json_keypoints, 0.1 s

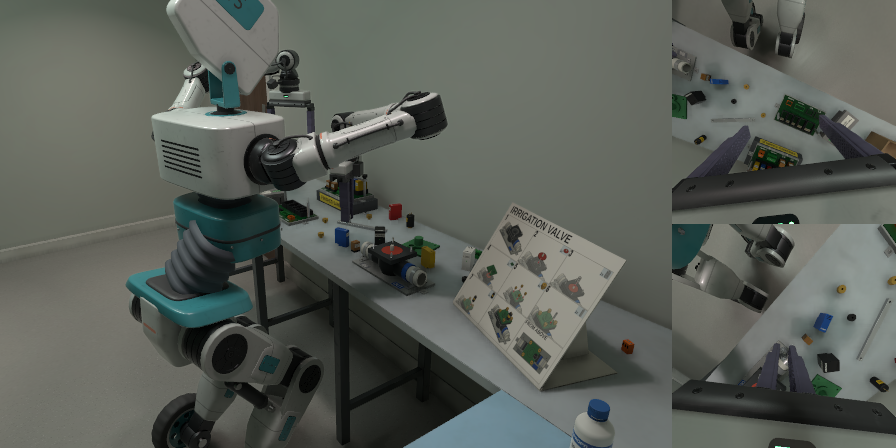R 330 -161 138, 1 0 -100, 93 36 1, 16. L 434 175 288, 0 0 -100, -33 94 0, 128. Base. Camera -624 -1027 616, 67 64 -36, 68 -73 -2
{"right": {"points": [328.9, -161.9, 258.1, 313.3, -167.8, 138.0, 346.7, -155.0, 138.3]}, "left": {"points": [434.0, 174.8, 407.6, 409.8, 245.2, 287.8, 458.6, 105.5, 287.3]}, "base": [0.0, 0.0, 0.000]}

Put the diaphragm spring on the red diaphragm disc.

{"right": {"points": [333.7, -204.8, 278.4, 319.0, -210.8, 158.3, 349.7, -199.1, 158.4]}, "left": {"points": [433.7, 174.5, 408.5, 409.6, 244.9, 288.8, 458.4, 105.2, 288.2]}, "base": [-0.2, 0.0, 0.000]}
